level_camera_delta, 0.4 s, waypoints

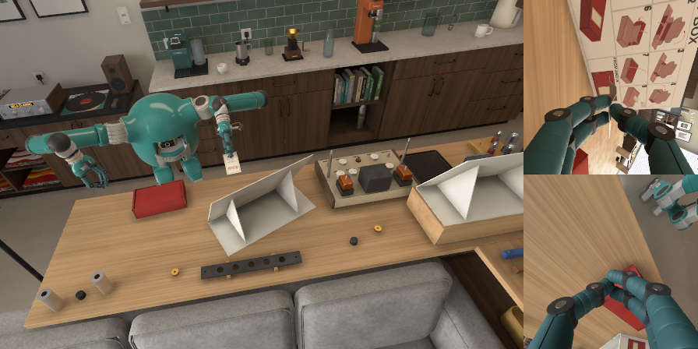R -724 838 882, 27 96 0, 33 -9 94, 0, tips 0 -4 145, 12 4 146, -12 5 146. L -189 800 988, 18 57 -80, 12 -82 -56, 0, tips 0 6 146, 12 -8 146, -12 -7 147. Base. Camera 1854, -5 68 73, 100 7 0

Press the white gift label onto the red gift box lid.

R575500461505452499500t500503499i500498499m500499500 L403509453498499499500t500496498i500503499m500503499 B500500500
